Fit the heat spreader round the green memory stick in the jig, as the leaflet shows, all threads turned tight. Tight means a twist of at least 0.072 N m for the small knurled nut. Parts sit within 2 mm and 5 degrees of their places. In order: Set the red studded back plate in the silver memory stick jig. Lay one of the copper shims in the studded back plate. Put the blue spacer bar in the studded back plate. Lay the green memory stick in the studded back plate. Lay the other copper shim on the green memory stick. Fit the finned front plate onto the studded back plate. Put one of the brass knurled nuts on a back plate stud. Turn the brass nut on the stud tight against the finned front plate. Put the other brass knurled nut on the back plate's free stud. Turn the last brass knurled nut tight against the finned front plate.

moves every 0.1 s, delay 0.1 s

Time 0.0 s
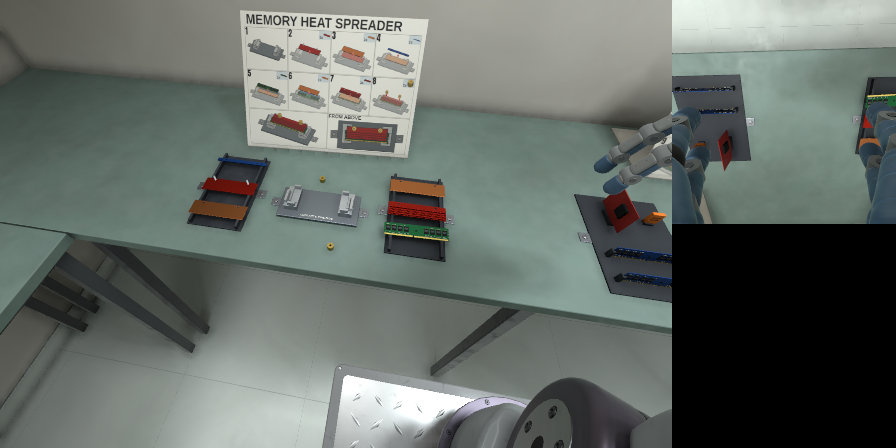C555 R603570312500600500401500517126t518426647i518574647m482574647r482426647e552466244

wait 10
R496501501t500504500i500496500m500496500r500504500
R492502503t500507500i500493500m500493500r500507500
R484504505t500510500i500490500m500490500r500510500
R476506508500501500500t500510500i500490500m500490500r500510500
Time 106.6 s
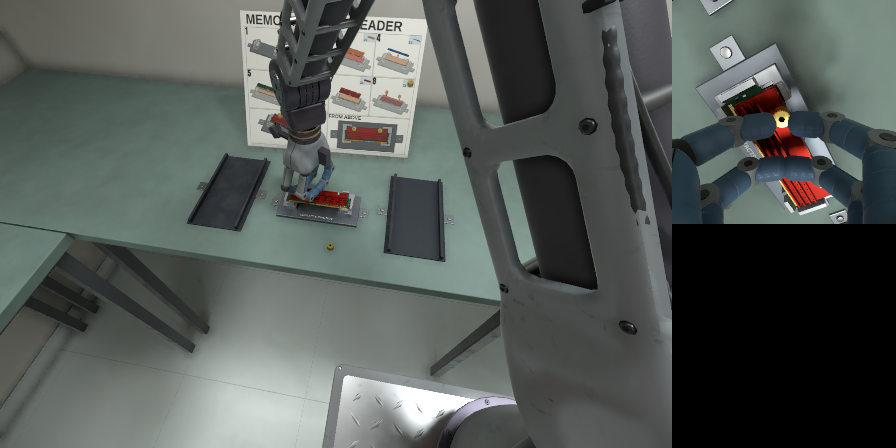C555 R484628362500600500558500582007t518487632i518511632m482505629r482495629e514496305

Rt500499500i500499500m500499500r500501500
Ri500501500m500501500r500499500
Rt500499500
Rt500498500i500502500m500501499r500499499
Rt500496500i500504500m500502499r500498499
Rt500493500i500507500m500508500r500492500
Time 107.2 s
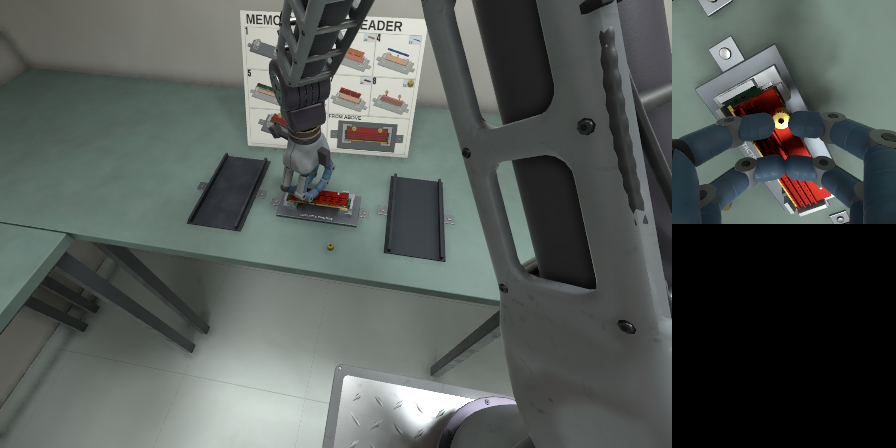C555 R484628362500600500558500581010t518486631i518511632m482507630r482493630e514497305

Ri500507500m500510501r500489501
Rt501497499i500505499m500509501r500490501
Rt501500499m500506501
hold
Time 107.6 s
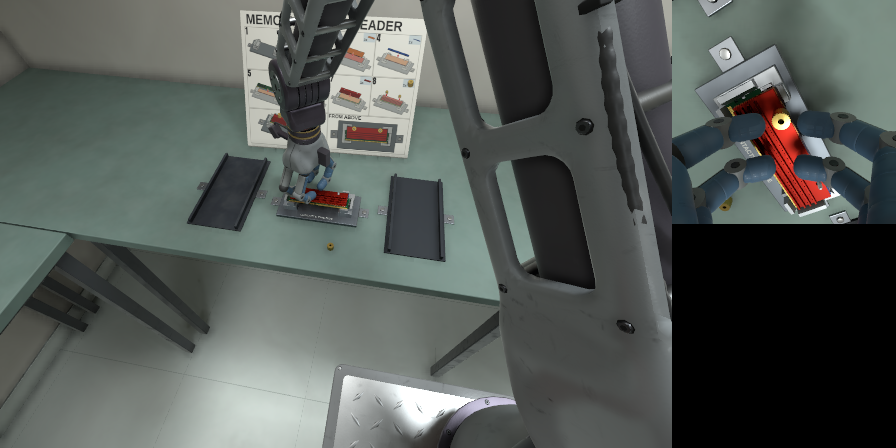C555 R484628362500600500558500582023t518479631i518518631m482516630r482484630e513497305

Rt500501500
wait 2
R500499500
R500498500
R500496500
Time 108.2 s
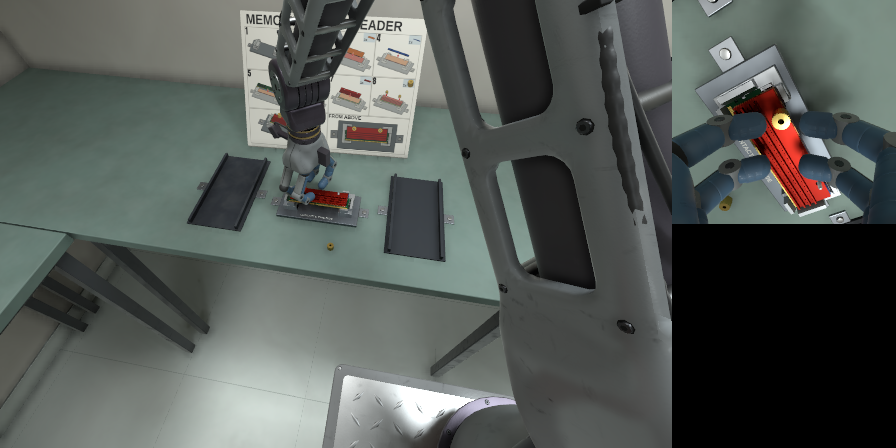C555 R484628362500600500558500582022t518481631i518519631m482519630r482481630e514497305

R500493499500499500500
R502489497500493500500
R505488494500485500500
R508490490500476500500
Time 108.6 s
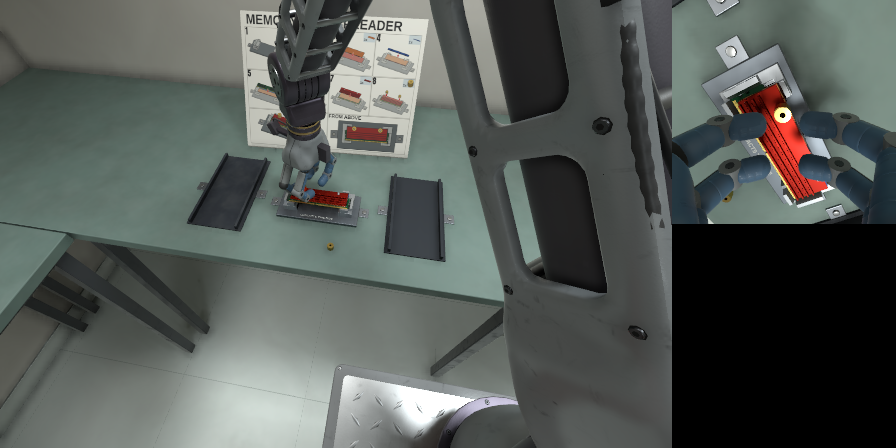C555 R485624361500600501552500586022t518481631i518519631m482519630r482481630e515494302

R510493486499469500500
R511495484499463500500
R511497483500459500500
R510499483500458500500
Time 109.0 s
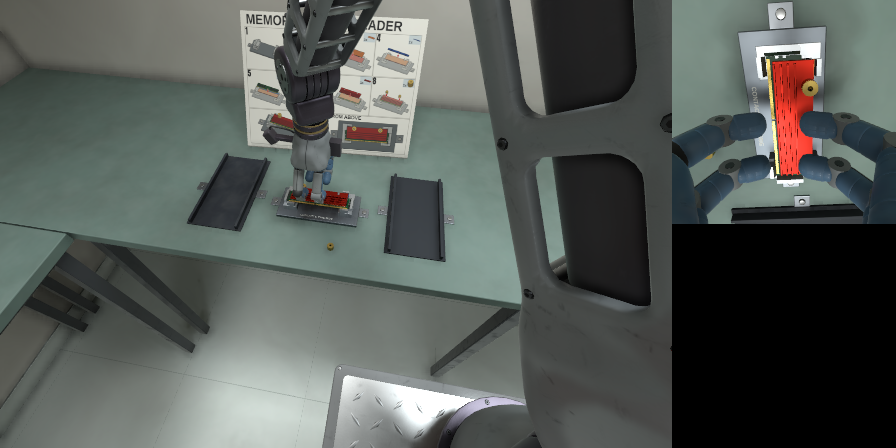C555 R488622356500600500512500599022t518481631i518519631m482519630r482481630e517490299

R509501483500457500500
R509502482500457500500
R508503481500457500500
R506506480500458500500
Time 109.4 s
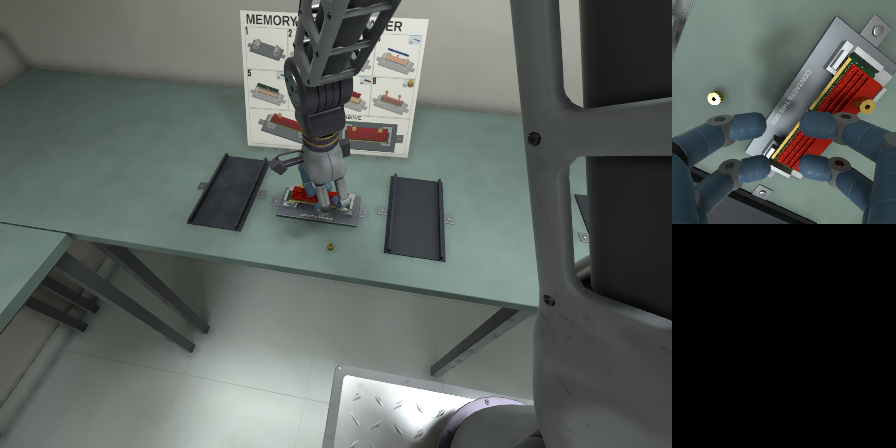C555 R493622348500600500450500587022t518481631i518519631m482519630r482481630e520486294

R505508481500459500500
R504510482500461500500
R504512483500465500500
R503513485500473500500
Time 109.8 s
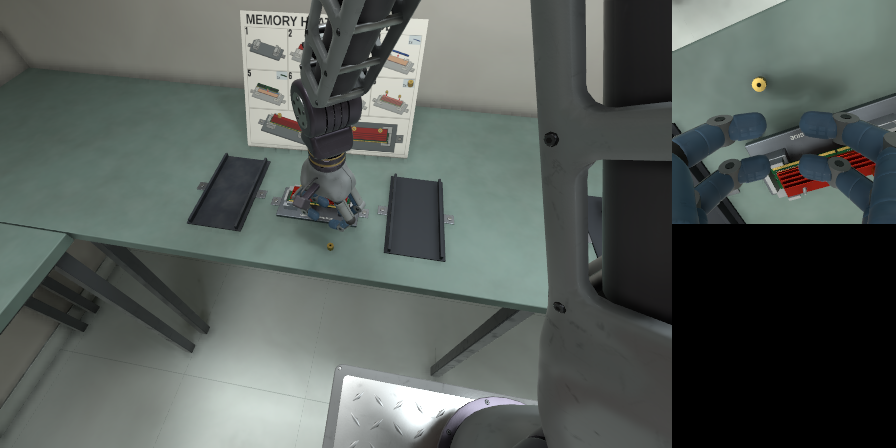C555 R495625340500600500409500542022t518481631i518519631m482519630r482481630e520485292

R502514489500482499500
R501512494500490499500
R500509498499495500500
R500504500
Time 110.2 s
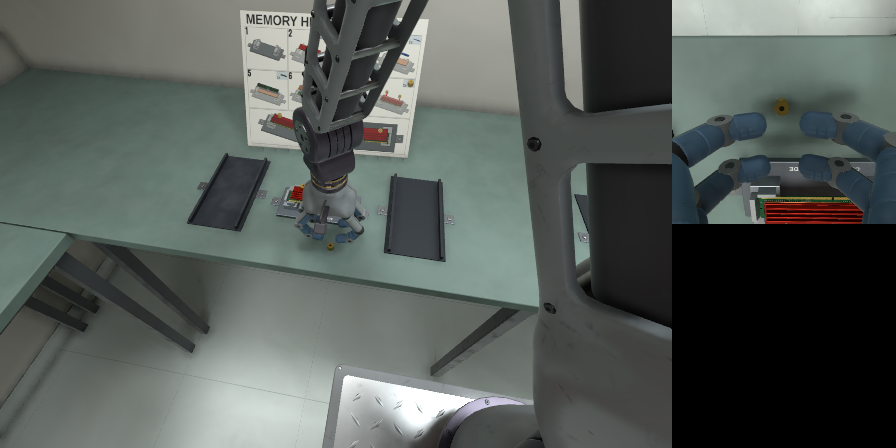C555 R496631335501600500401500513022t518481631i518519631m482519630r482481630e518486293

hold
R500500500
hold
R500501500
R500503500
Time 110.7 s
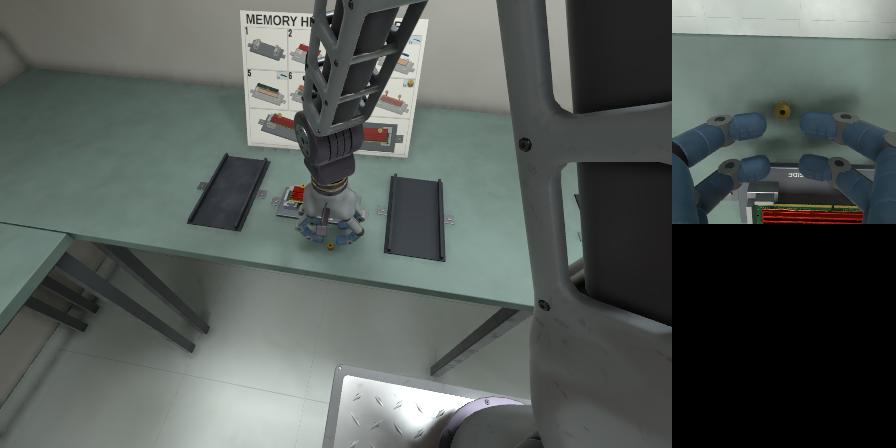C555 R496632335500600500401500511022t518481631i518519631m482519630r482481630e518487295

R500507500
R500509500
R500508500
R500506500
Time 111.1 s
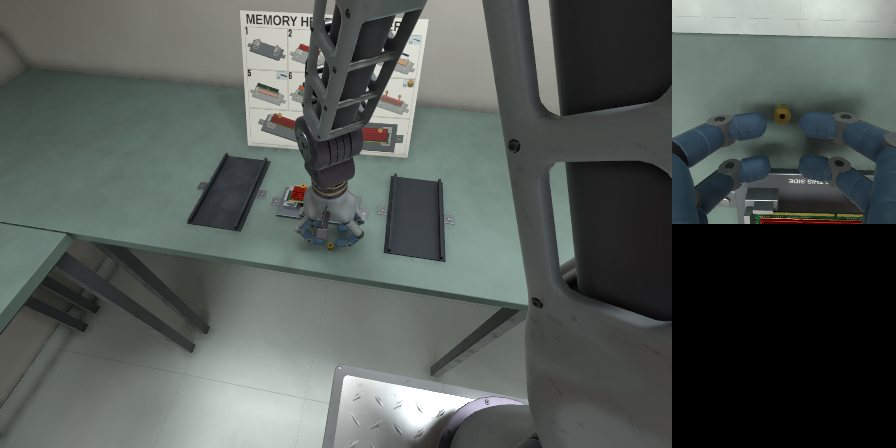C555 R496635335500600500401500511022t518481631i518519631m482519630r482481630e516489297

R500504500
R500502500
hold
hold
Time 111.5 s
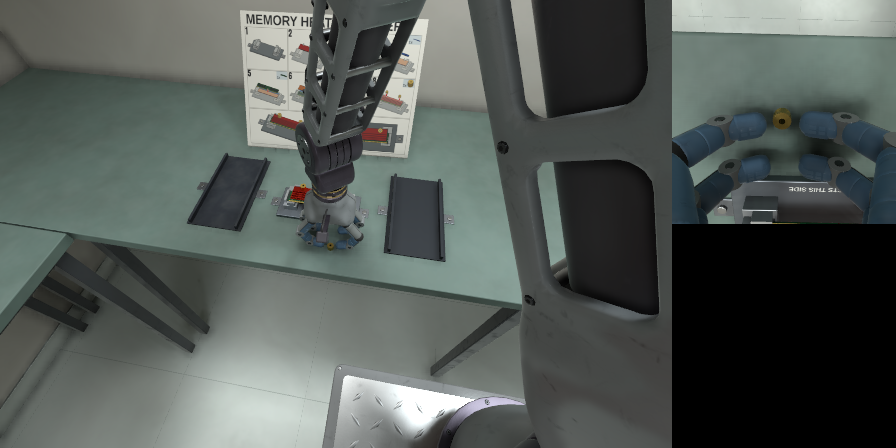C555 R496636335500600500401500511022t518481631i518519631m482519630r482481630e516490297

Rt500502500i500498500m500499500r500502500
Rt500506500i500495500m500495500r500505500
hold
Ri500495500m500495500r500505500
Rt500503500i500495500m500495500r500505500
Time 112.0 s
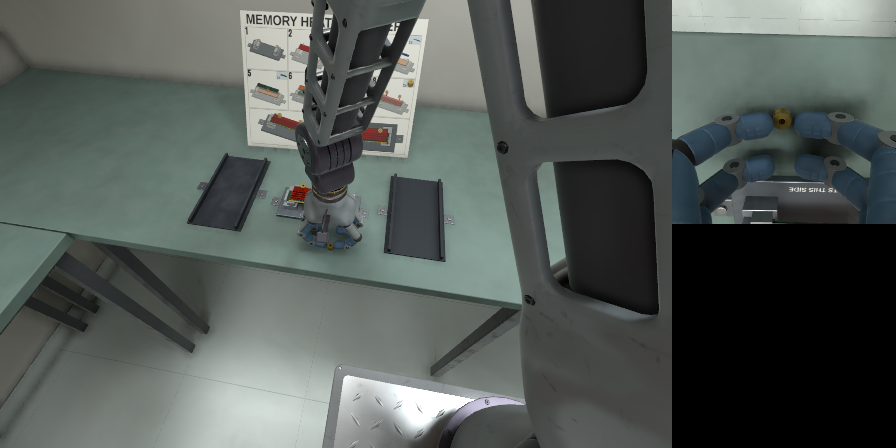C555 R496636335500600500401500511012t518486631i518514631m482514630r482486630e516490297

Ri500495500m500495500r500505500
Rt500503500i500495500m500495500r500505500
Rt500499500i500500499m500495500r500505500
Ri500500499m500495500r500505500
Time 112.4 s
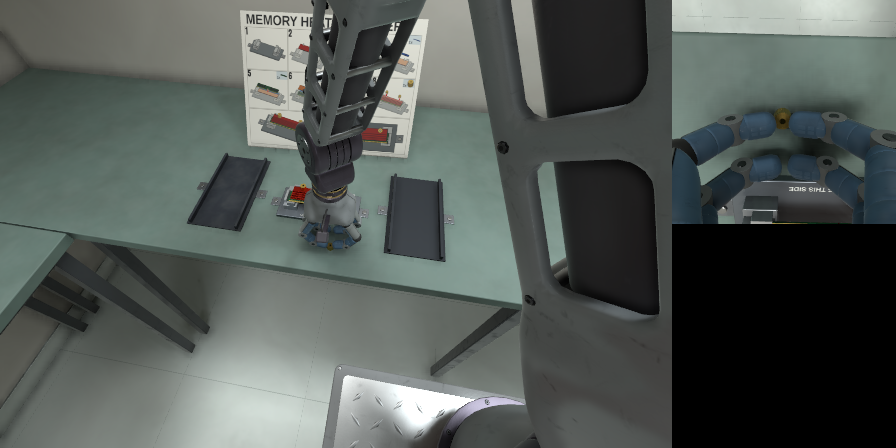C555 R496636335500600500401500511008t518487631i518512631m482509630r482491631e516490297

Rm500495500r500505500
Rt500503498i500496498m500498498r500502498
Rt500506497i500492497m500495496r500505496
Rt500501500i500500501m500498499r500502499
